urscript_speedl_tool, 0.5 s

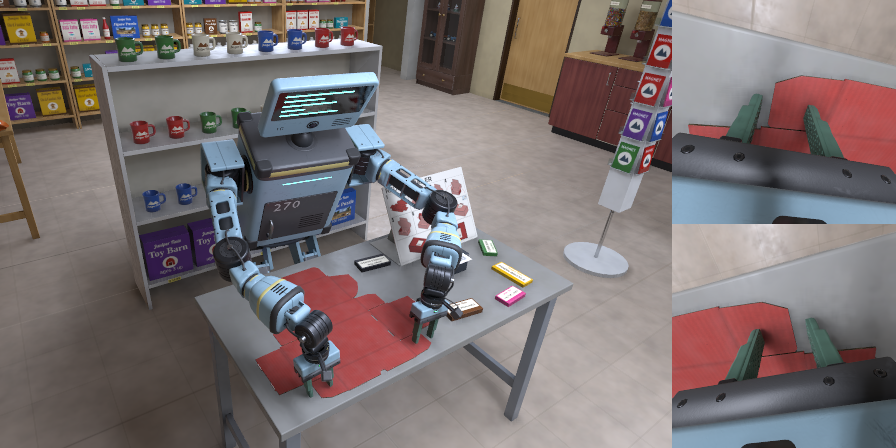R -6 998 895, 9 99 5, -84 10 -54, 50. L 301 998 1099, -9 99 -8, -84 -11 -54, 50. Base. Camera 1014, 2 49 87, 100 -4 0

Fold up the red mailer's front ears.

speedl(in_tool([0.001, -0.034, -0.009, 0.00, 0.00, 0.00]), a=5) # right
rq_move(138) # right
speedl(in_tool([-0.002, 0.035, -0.006, 0.00, 0.00, 0.00]), a=5) # left
rq_move(138) # left
set_base([0.000, 0.000, 0.000])
